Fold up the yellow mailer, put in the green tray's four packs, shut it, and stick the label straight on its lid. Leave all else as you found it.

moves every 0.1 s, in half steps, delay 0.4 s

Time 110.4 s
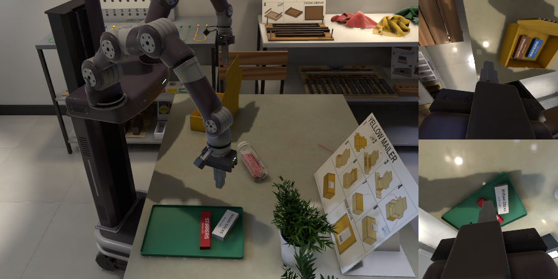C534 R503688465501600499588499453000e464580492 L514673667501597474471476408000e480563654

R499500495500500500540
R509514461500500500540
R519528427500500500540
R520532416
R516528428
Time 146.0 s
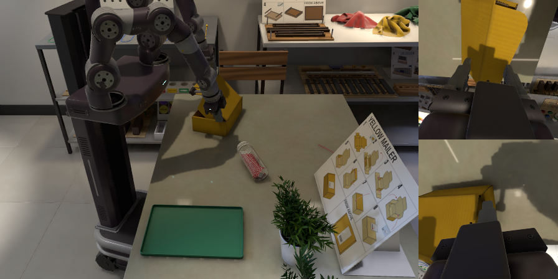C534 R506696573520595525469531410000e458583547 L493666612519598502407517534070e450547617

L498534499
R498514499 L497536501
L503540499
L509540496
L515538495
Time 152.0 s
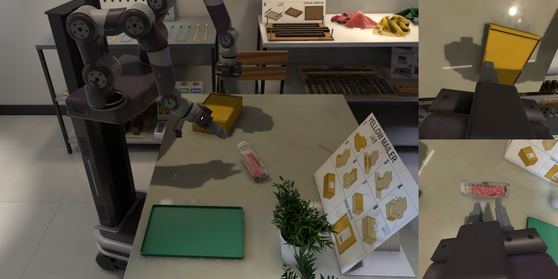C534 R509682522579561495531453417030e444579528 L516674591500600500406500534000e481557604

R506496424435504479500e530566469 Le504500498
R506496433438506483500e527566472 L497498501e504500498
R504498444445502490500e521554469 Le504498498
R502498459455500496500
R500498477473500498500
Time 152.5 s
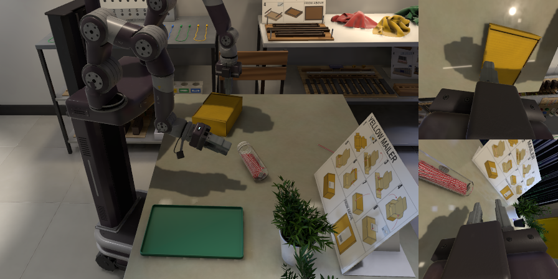C534 R513681500591532474519411458030e453592518 L516674590500600500406500534000e480558604

hold
hold
R497498501
hold
B500496500
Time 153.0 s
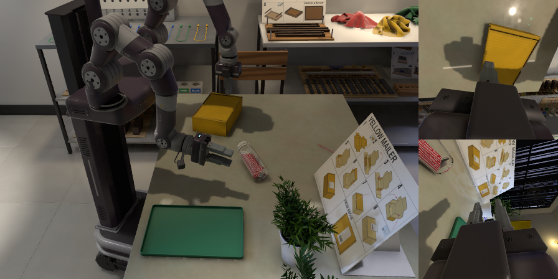C534 R514681489593514465513401495030e457604511 L515674590500600500406500534000e481557604

B499488500
B497480500
B496474501
B496467501
B496460501
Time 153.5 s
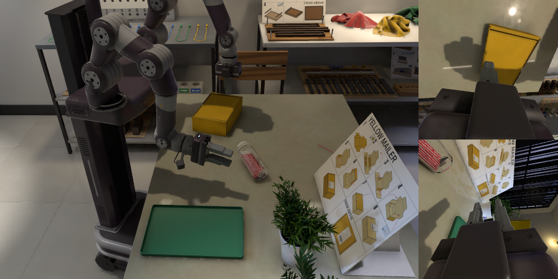C534 R513681488593513465513401495030e457605510 L515674590500600500406500534000e481557603

B495454501
B494449501
B493443501
B493439501
B492436501
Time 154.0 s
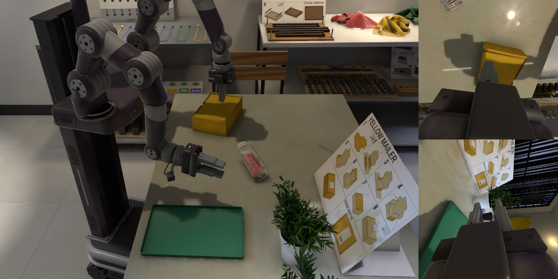C534 R506681471593513465513401495030e450605495 L507674573500600500406500533000e474557588

B492434502
B492432502
B492432501
B492431501
B492432502
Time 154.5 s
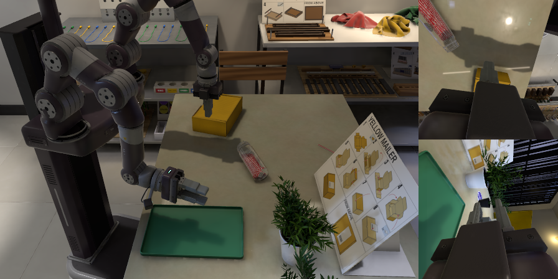C534 R492681441593513465513401495030e437605466 L493674543500600500406500533000e460557559

B492433502
B493436501
B493439501
B493443501
B494448501
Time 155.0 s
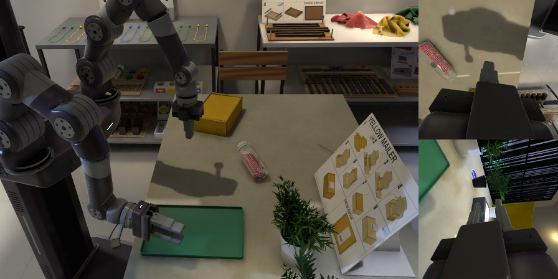C534 R477681406593513466513401495030e421605431 L477674508500600500405500532000e444557525

B495453501
B495458501
B495465501
B496472501
B498479500
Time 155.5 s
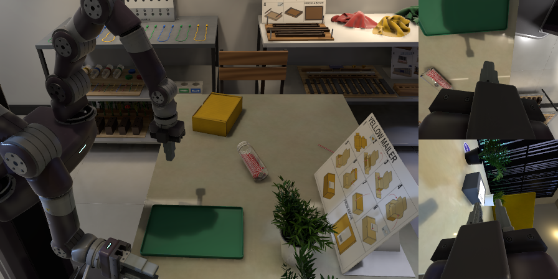C534 R464681377593513466512401495030e408605401 L464674479500600500405500532000e431557494

B499486500
hold
hold
hold
hold
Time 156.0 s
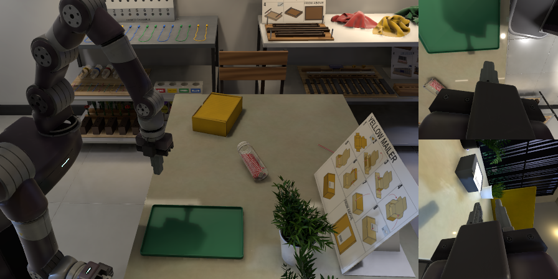C534 R458681362593513467512401495030e401605384 L457674464500600500405500532000e423557478

hold
R524510480501488503500
R553520459501474505500
R565528446502470504500
R574534444502468504500
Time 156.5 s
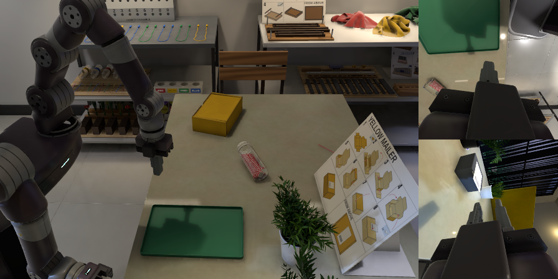C534 R458681362593513467513401495030e401605383 L458674464500600500405500532000e423557477

R580540453502468501500
R578544468500470500500
R563542485498476499500
R547534496499482497500
R524518503501490498500
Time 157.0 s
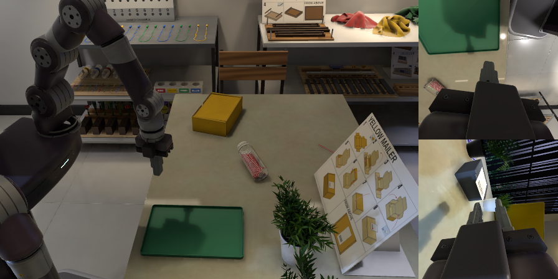C534 R475688350598515491515401498030e401611369 L458674464500600500405500532000e423557477

R505504503
R499498502499500502500
R499498502
R503498502
R521502501
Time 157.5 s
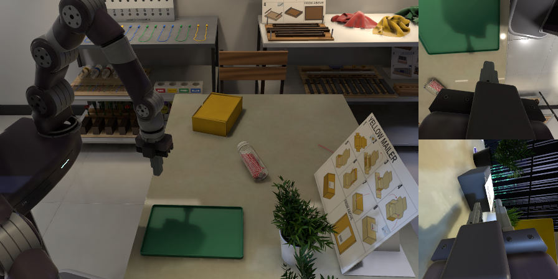C534 R489697347599513508513401501030e406628362 L458674464500600500405500532000e422557477

R539504501
R546502502
R539500505
R521498504
R506498501
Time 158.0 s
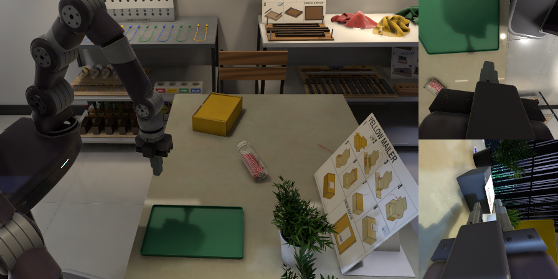C534 R492698347599514508514401501030e407629362 L457674464500600500405500532000e423557477

hold
R497498501500500500470
hold
hold
hold
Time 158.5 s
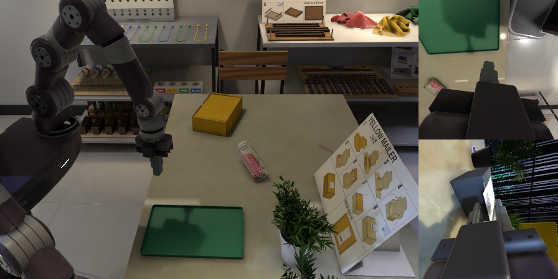C534 R499698347599514508514401501030e410633364 L457674464500600500405500532000e423557477

R499504502
hold
hold
R497492501
R490476501
R466450503
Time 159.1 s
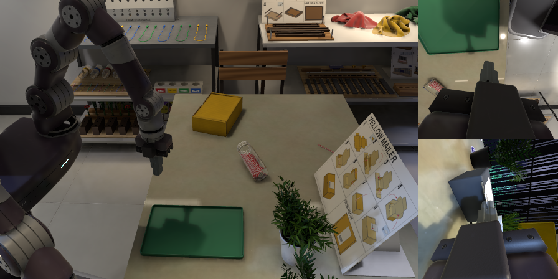C534 R499697347599513508513401501000e410633364 L457674464500600500405500532000e423557477

R440436506500502500500
R415444521501512503500
R397460535500524504500
R389472545501534503500
R390482546500538500500
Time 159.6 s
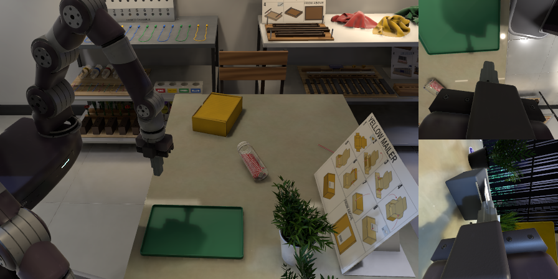C534 R496692347599514507514401501000e408625364 L458674464500600500405500532000e423557477

R405488541498540496500
R425490531497538493500
R457494516499522495500
R485498505
R497500501498502499500
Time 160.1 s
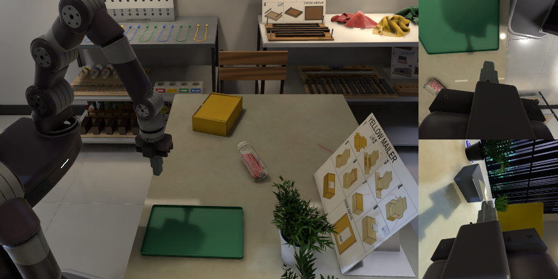C534 R468682357597517483517401497000e399605374 L457674464500600500405500532000e423557477

R498498499
hold
hold
hold
hold
